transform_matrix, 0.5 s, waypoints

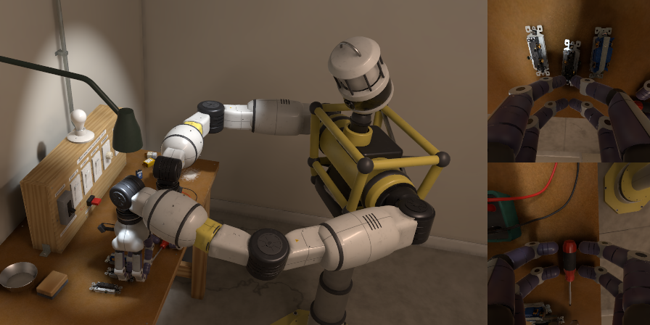R 760 -49 900, 1 0 -100, -84 54 0, 40, tips 29 -33 210, 29 33 211, -29 33 211, -29 -33 211. L 891 131 938, -4 3 -100, -38 -92 -1, 9, tips 30 17 234, 29 -18 234, -29 -13 232, -29 13 232. Camera 935 1361 2171, -26 -81 -53, -96 26 8
right matrix: -0.542 -0.840 0.005 0.760 -0.840 0.542 0.002 -0.049 -0.005 -0.003 -1.000 0.900; gripper: 0.040; thumb: 0.029 -0.033 0.210; index: 0.029 0.033 0.211; middle: -0.029 0.033 0.211; ring: -0.029 -0.033 0.211
left matrix: 0.922 -0.385 -0.040 0.891 -0.384 -0.923 0.027 0.131 -0.047 -0.010 -0.999 0.938; gripper: 0.009; thumb: 0.030 0.017 0.234; index: 0.029 -0.018 0.234; middle: -0.029 -0.013 0.232; ring: -0.029 0.013 0.232

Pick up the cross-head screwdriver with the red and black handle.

right matrix: -0.542 -0.840 0.004 0.761 -0.840 0.542 0.001 -0.049 -0.003 -0.003 -1.000 0.900; gripper: 0.041
left matrix: 0.921 -0.385 -0.051 0.888 -0.384 -0.923 0.025 0.132 -0.057 -0.003 -0.998 0.938; gripper: 0.008; thumb: 0.030 0.016 0.234; middle: -0.029 -0.018 0.234; ring: -0.029 0.017 0.234
